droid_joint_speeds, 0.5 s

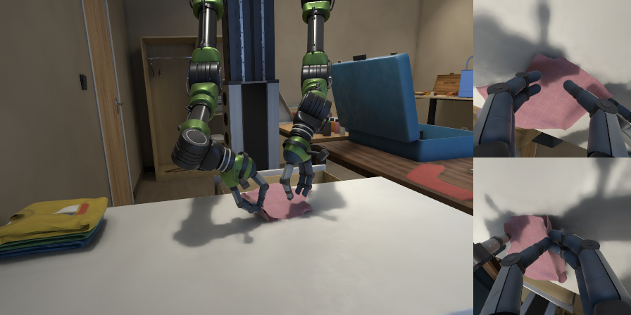R joints 22 26 43 60 -99 67, 544 -246 840, -5 44 -89, -8 -89 -44, 0, tips 0 -7 144, 12 4 145, -12 2 146. L joints -33 21 63 28 -49 137, 539 -127 855, 1 -4 -100, 43 -90 4, 34, tips 0 26 145, 12 -25 147, -12 -25 146. Torso joints 748. Base. Camera 1226 -517 1149, -92 30 -24, 32 95 -4

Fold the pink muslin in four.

[0.00, 0.00, 0.00, 0.00, 0.00, 0.00, 1.00, 0.000, 0.000, 0.000, 0.000, 0.000, 0.000, 0.000, 0.000, 0.000, -0.02, 0.14, -0.36, 0.04, 0.17, -0.11, 0.72, 0.000, 0.000, 0.000, 0.000, 0.000, 0.000, 0.000, 0.000, 0.000, 0.000, 0.000, 0.000, 0.000]
